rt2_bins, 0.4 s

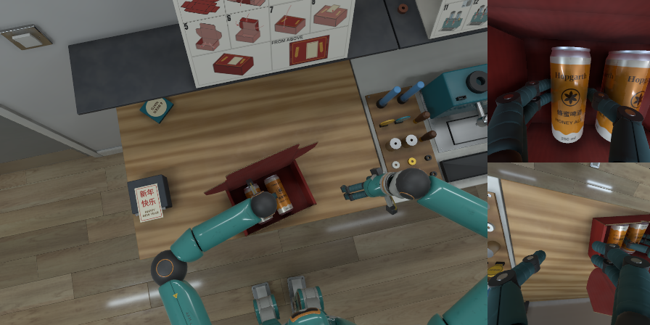R 494 -236 191, 13 18 -97, -25 96 14, 70, tips 0 -44 146, 12 43 147, -12 43 147. L 510 62 34, 9 2 -100, 22 -98 0, 49, tips 0 34 145, 12 -33 147, -12 -32 147. Base. Camera 449 119 1193, 18 -3 -98, -20 -98 0

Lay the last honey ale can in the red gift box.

0 128 128 128 128 128 128 113 128 128 128 128 128 128 128 128 128 128 128 128 128 128 128 145 128 130 128 128 126 128 128 127 128 128 128 128
